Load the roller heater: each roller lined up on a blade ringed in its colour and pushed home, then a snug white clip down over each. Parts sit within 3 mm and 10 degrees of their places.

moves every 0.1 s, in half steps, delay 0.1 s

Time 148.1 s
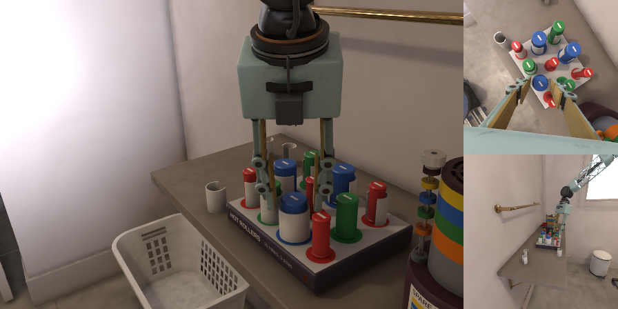C523 R520571391505597525598500481057e416427357

R453452557487522505500
R437490579487522505500
R427508586487522505496
R425518588489522505500
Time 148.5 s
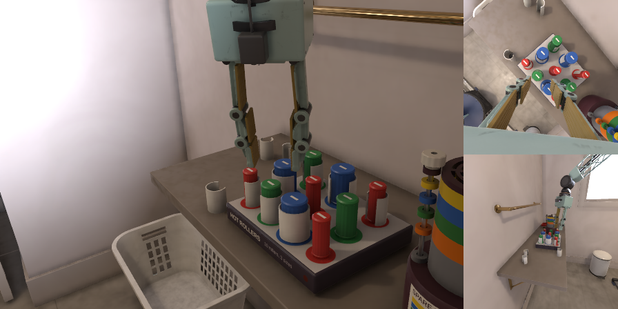C523 R512559402506598517594500466057e407416366

R425522588489522506500
R427522588489522506500
R432530582490522508500
R441550568490522508500
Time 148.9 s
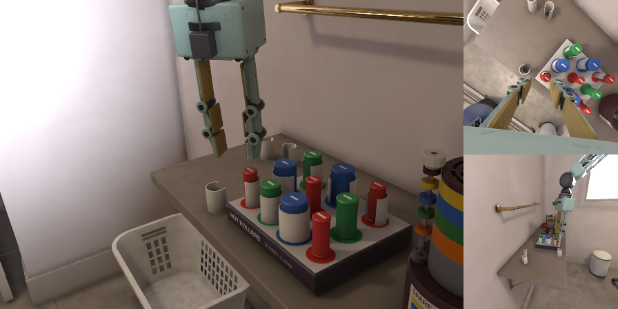C523 R497563421506600508587499450053e400412382

R458570550492520508500
R475570528493516508500
R490556510497512505500
R498530500
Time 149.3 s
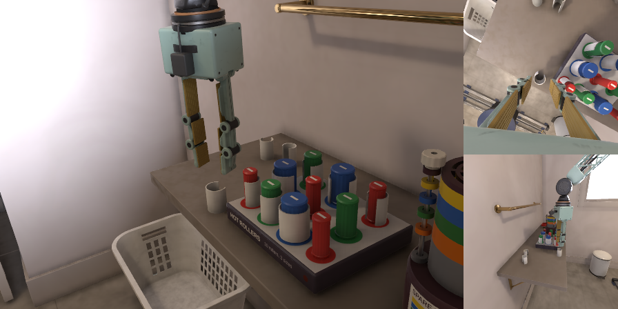C523 R488576432501600500579499438053e401420394

hold
R500498500
R500498500500500500500
hold
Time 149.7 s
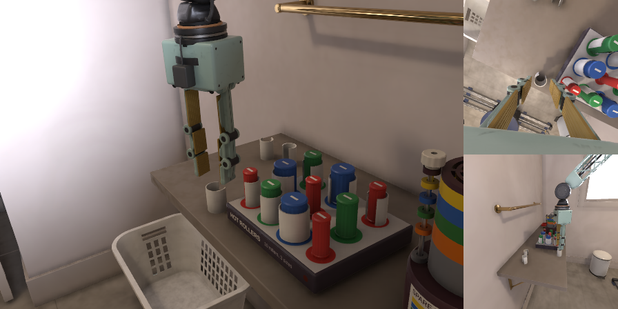C523 R488579433500600500577500436053e402422395

hold
R500532500
R498560502
R500564502
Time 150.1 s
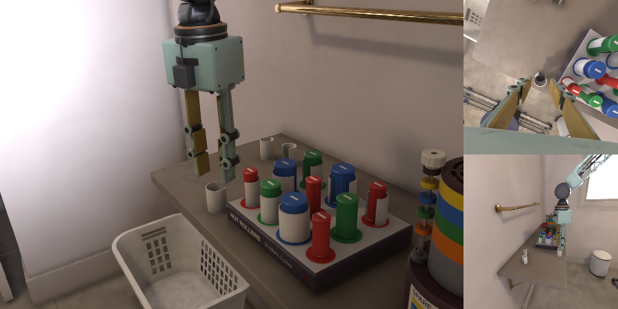C523 R488581433500600500577500436053e403423395

R500538500
R500516498
R500508500
hold
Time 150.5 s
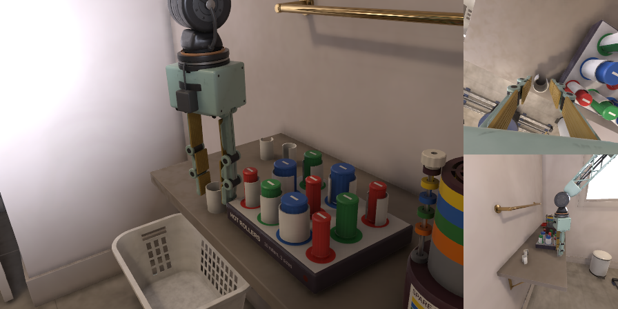C523 R488591433500600500577500436053e406429396

R500498500500500500460
R500500500500500500460
R500500500500500500460
hold
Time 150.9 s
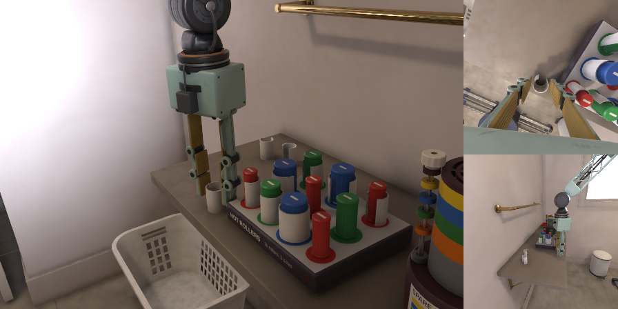C523 R488591433500600500577500436053e406429396

R500500500500500500460
R500502500500500500490
R500496500500500500490
R500472500500500500490
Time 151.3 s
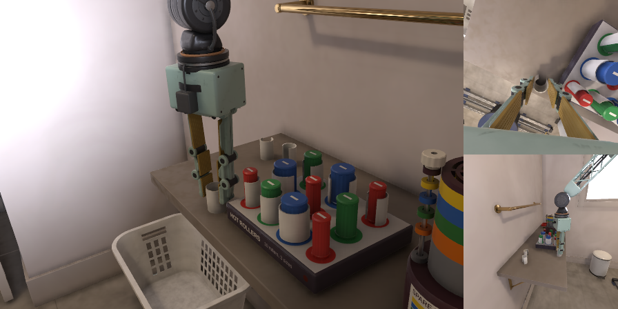C523 R488591433500600500577500436039e406429396

R502442500
R507412494
R516400488
R528400478
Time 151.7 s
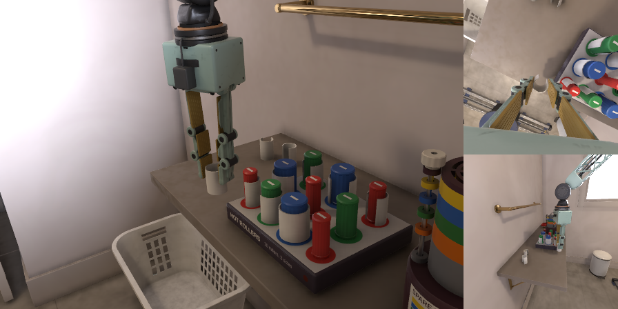C523 R489577432501600500577499436039e402422394

R542406468
R560426454
R572444445
R583470439
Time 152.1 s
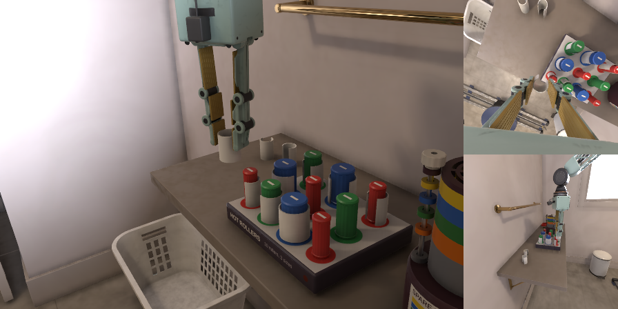C523 R498559424500600500577500436039e401416388

R588490436
R590506433
R590516433
R590520433
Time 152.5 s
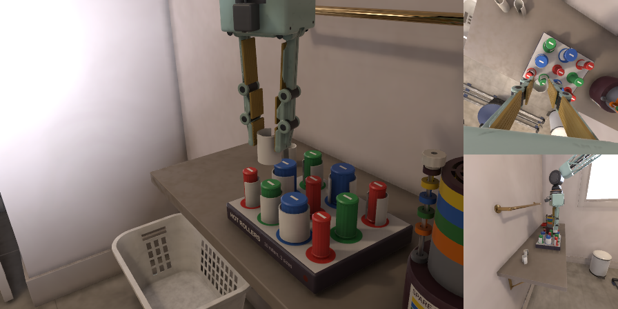C523 R515556410498600500577501436039e410426380

R590520433
R584520437
R577520442
R564516453
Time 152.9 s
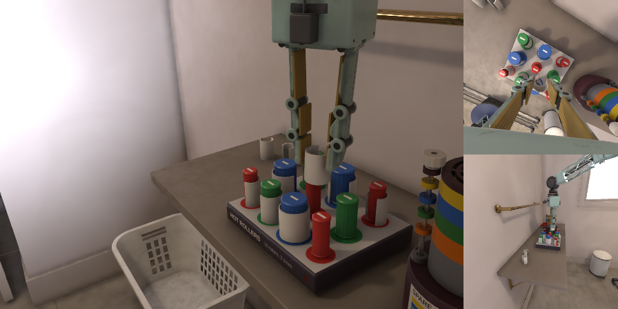C523 R532560397498600500577502436039e421443372

R546512465
R525508482
hold
hold
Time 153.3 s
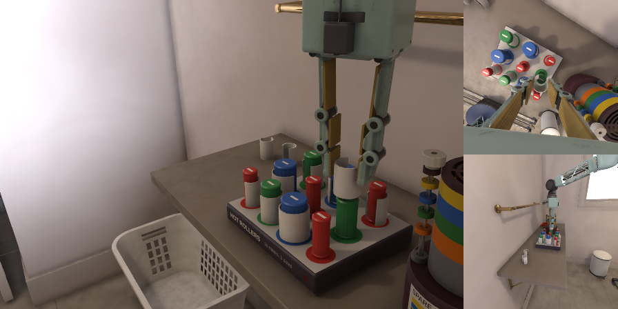C523 R540562390499600500577501436039e427455368

hold
R500500500
hold
R500504500
R500510500
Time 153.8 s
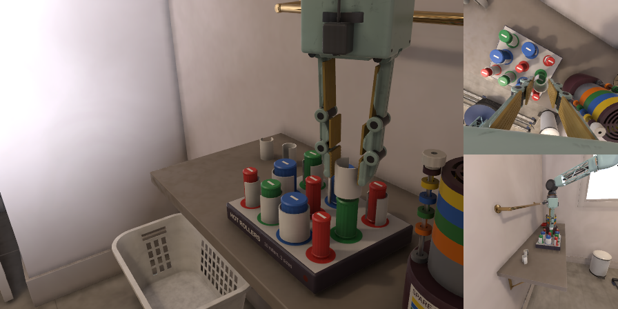C523 R540562390500600500577500436039e427454368

R502518500
R502524500
R500534500
R498544500
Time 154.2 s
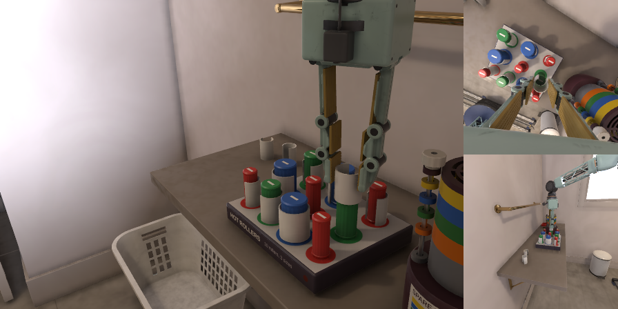C523 R541565390500600500577500436039e427456368

R498560500
R500570500
R500568500
R500564500
